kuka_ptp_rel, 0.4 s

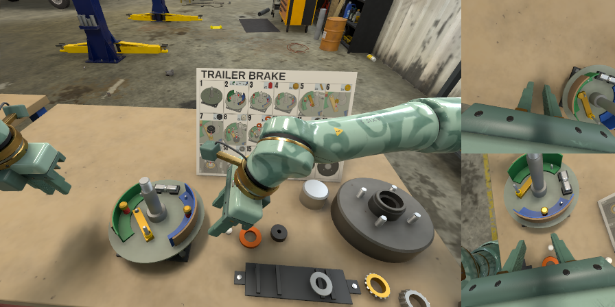R joints 100 41 -95 128 -121 68 -2, 413 -39 924, 14 47 -87, 96 -28 0, 51. L joints 106 57 -92 110 -125 98 12, 526 271 954, 22 -4 -98, -19 -98 0, 20. Torso joints 257. Base. Head -12 42. Camera 182 -17 1298, 73 -15 -67, -21 -98 0

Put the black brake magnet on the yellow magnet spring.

R: PTP_REL {A1 2.94, A2 14.64, A3 -6.10, A4 1.24, A5 9.92, A6 1.32, A7 -26.27}
L: PTP_REL {A1 0.13, A2 0.03, A3 0.03, A4 0.03, A5 0.03, A6 0.11, A7 -0.05}
